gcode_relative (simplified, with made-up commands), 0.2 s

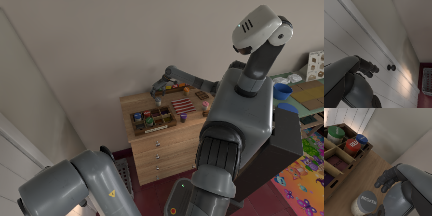R 542 -361 91, 0 1 -100, 72 70 1, 57, tips 17 9 124, 27 83 125, 6 83 125, -13 41 67. L 397 457 457, 0 0 -100, -100 0 0, 96, tips 17 13 122, 29 -106 123, 6 -107 125, -18 -107 121. Base. Camera 116 473 920, 30 -63 -72, -89 -45 2

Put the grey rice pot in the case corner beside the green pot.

T1 G91 G1 X0.1 Y-0.5 Z-2.5 A0.0 B0.0 C0.0 S58.0
